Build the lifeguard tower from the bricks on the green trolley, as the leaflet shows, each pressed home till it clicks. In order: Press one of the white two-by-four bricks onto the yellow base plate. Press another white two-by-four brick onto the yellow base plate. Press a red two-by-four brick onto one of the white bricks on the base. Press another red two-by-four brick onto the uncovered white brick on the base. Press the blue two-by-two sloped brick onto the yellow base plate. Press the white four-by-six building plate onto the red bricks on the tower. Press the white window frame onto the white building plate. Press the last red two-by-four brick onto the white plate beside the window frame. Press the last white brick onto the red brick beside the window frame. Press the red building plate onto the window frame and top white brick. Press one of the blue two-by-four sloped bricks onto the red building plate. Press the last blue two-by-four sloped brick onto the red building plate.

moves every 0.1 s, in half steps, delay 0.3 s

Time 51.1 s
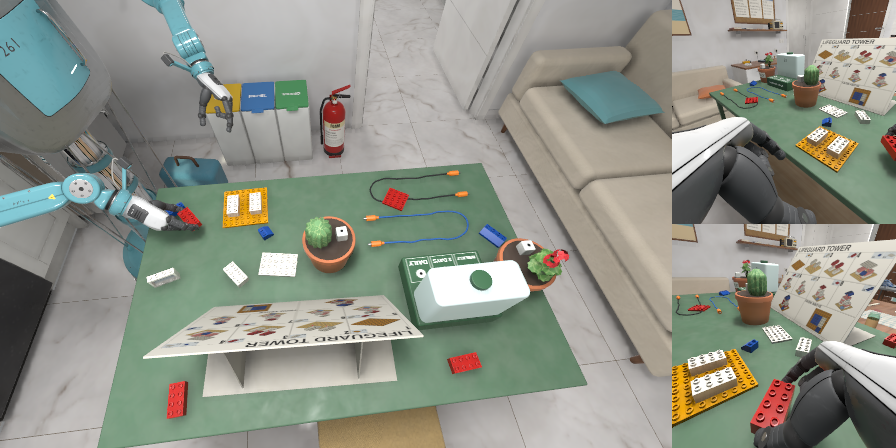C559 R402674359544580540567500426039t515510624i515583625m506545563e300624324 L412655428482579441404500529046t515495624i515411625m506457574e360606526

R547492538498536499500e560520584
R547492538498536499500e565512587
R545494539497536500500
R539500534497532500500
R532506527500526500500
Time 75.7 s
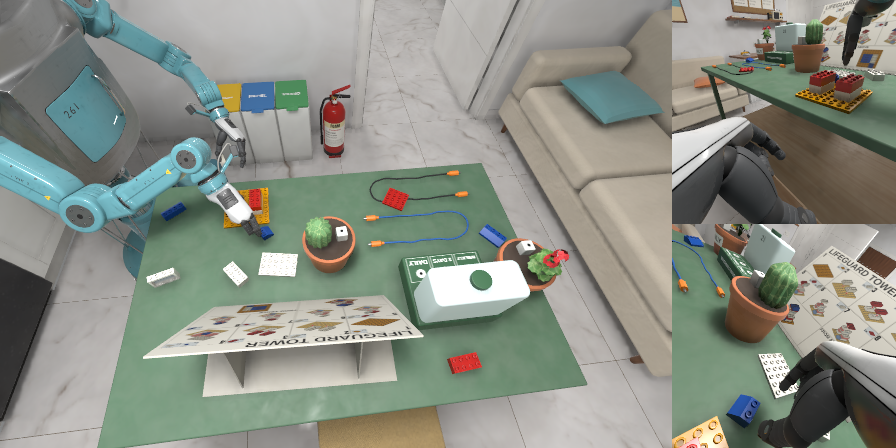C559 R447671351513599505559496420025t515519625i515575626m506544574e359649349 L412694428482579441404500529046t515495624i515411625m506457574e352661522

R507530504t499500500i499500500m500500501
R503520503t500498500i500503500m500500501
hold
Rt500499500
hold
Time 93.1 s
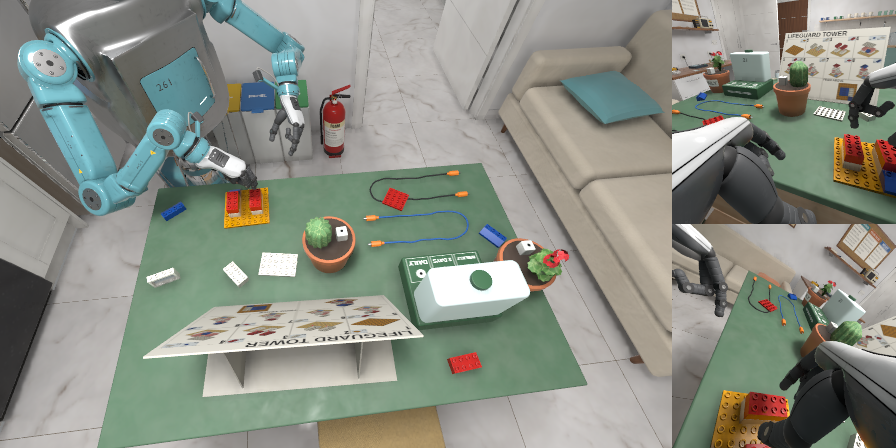C559 R438664378508599512593497464029t514516624i515577625m506543574e353660367 L462664415457579456428500569046t515495624i515411625m506457574e457654525

B504504493
B506513486
B514524475
B522533464
B528541455
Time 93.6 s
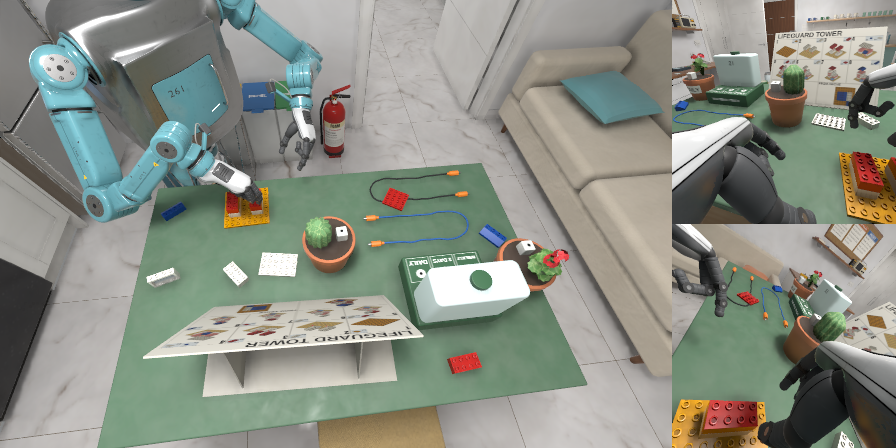C559 R442663369509599512591496458029t514516624i515577625m506543574e358660362 L468663404454579459433500574046t515495624i515411625m506457574e474654511

B532546449
B535550444
B536552442
B536551442
B534549445
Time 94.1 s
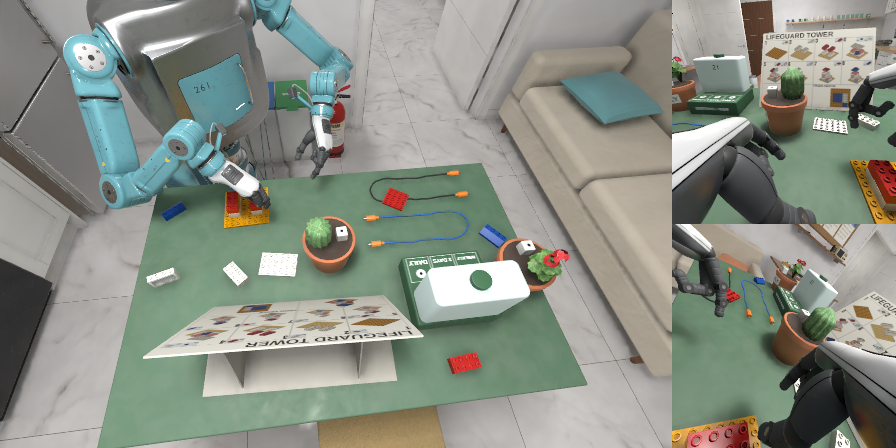C559 R449663365511599510583496444029t514516624i515577625m506543574e364660371 L481664396448579466446500584046t515495624i515411625m506457574e500654502

B531545449
B527539456
B522531465
B515523475
B508513485
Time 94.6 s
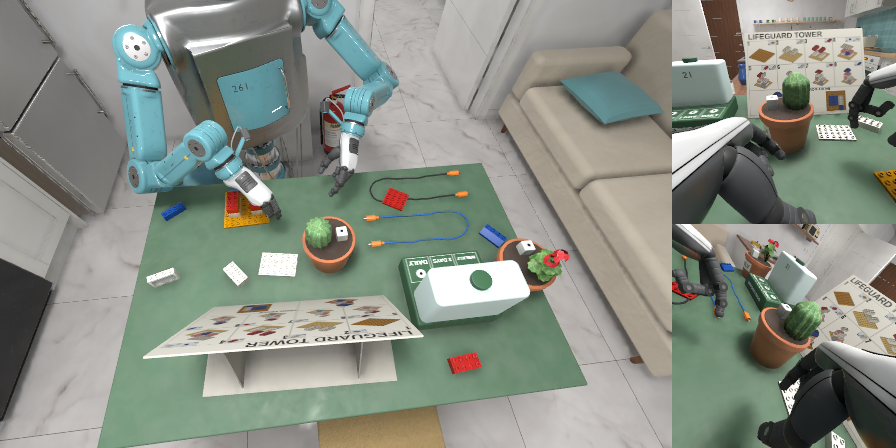C559 R458664359513599508569497428029t514516624i515577625m506543574e376660383 L495664382442579478465500594046t515495624i515411625m506457574e537654481

B502506493
B500509491
B501520480
B503534468
B505545458
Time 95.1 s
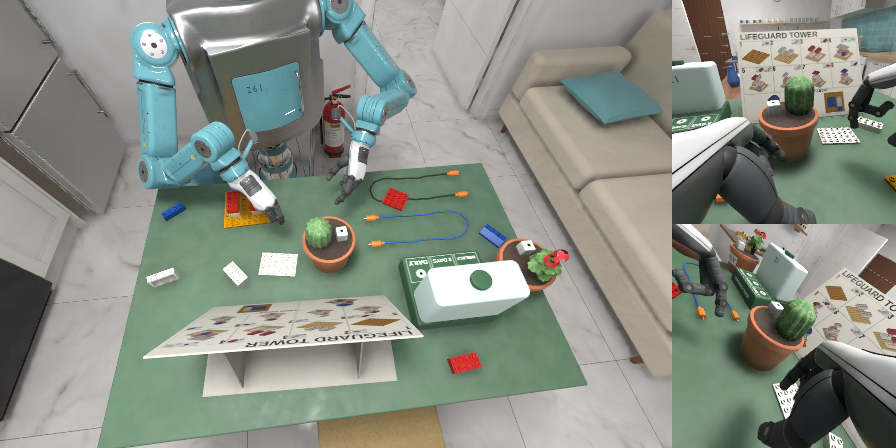C559 R460664356513599507563497423029t514516624i515577625m506543574e381660387 L499664377441579483472500596046t515495624i515411625m506457574e550654470

B506553449
B507559443
B507562441
B507561441
B507558443
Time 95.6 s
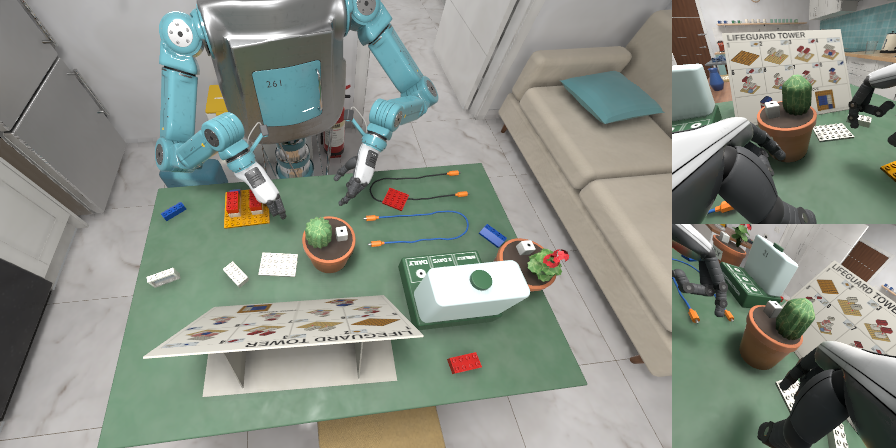C559 R462664361514599505551496414029t514516624i515577625m506543574e388660401 L504664376439579492487500599046t515495624i515411625m506457574e566654462

B506553448
B505546456
B503536465
B502524476
B501512488
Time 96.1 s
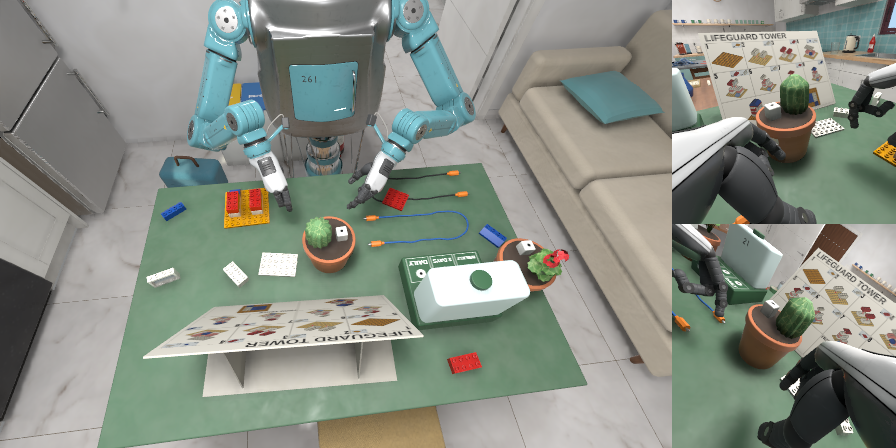C559 R468664368515599501531497405029t514516624i515577625m506543574e404660423 L511664373438579505508500600046t515495624i515411625m506457574e591654443

hold
hold
hold
hold
hold
